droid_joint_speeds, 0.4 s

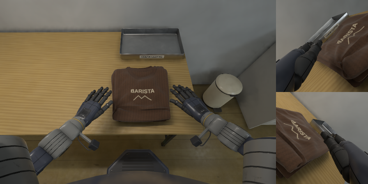R joints -67 -66 36 124 1 -11 40, 339 -197 901, 32 18 -93, 84 41 36, 30, tips 57 103 74, 27 143 97, 4 154 102, -18 144 97, -40 123 85. L joints -53 -56 26 128 -4 -20 30, 326 164 900, 33 -14 -93, -87 34 -36, 30, tips 55 -104 74, 27 -143 97, 4 -154 102, -18 -147 96, -40 -123 85. Torso joints 639. Base. Head 0 60. Camera 97 0 1483, 50 0 -87, 0 -100 0

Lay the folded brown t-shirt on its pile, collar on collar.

[-0.22, 0.04, -0.04, -0.39, -0.09, 0.67, -0.11, 0.69, 0.001, -0.001, 0.000, 0.000, 0.000, 0.000, 0.000, 0.000, 0.000, 0.000, 0.000, 0.000, 0.000, 0.000, 0.000, -0.42, -0.07, 0.11, -0.38, 0.06, 0.69, -0.08, 0.70, 0.000, 0.000, 0.000, 0.000, 0.000, 0.000, 0.000, 0.000, 0.000, 0.000, 0.000, 0.000, 0.000, 0.000, 0.000, 0.000, 0.000, 0.000, 0.000, 0.00, 0.00]
